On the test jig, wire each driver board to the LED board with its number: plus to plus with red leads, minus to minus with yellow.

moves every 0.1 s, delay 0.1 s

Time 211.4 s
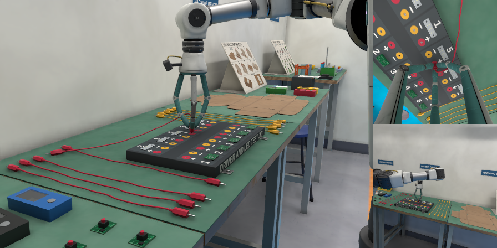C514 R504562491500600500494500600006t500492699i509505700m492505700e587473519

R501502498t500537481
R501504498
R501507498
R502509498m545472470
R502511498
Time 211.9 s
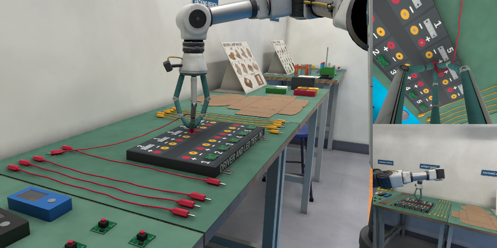C514 R504562491499600501494499600005t500493698i509506699m493506699e586473519

R502512498
R502511498
R502511498
R502511499
hold
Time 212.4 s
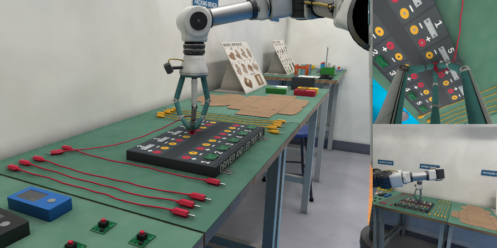C514 R504563490499600501494499600005t500493698i508506699m493506699e586474519

hold
R501506499t500533484i458474474m542473473
R500501500t500529487i463477479m538476478
R500498500t500526489i466479482m534478481e501497500
R500496500t500525490i469481484m532480483
R500496499t500524490i470482485m530481484
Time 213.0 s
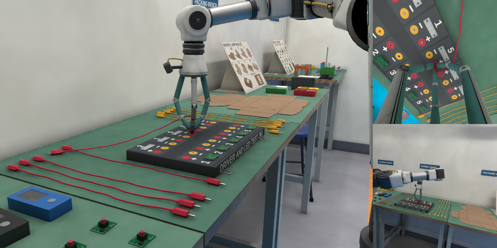C514 R504563491500600500494500600006t500492699i509505699m492506699e586473519

Rt500523490i472483485m528482485
Rt500522491i473484486m528483486
Ri473485487m527484486
Rt500521491i474485487
Rm526484487
Rt500521492
Rt500518493i477487489m523486489
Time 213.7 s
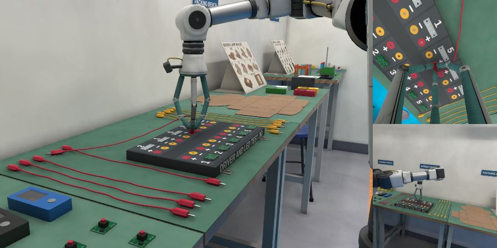C514 R504563491500600500494500600007t500491699i509505699m492506700e586473519

R500498499t500507496i489493494m511493494
Rt500495500i502501499m498500499
Rt500491501i507504500m493503500
R500491498t500491501i507504501m492504500
R501481498i506504501
R497469498499502501500t500499500i502501500m498501500
R489458496496505503500
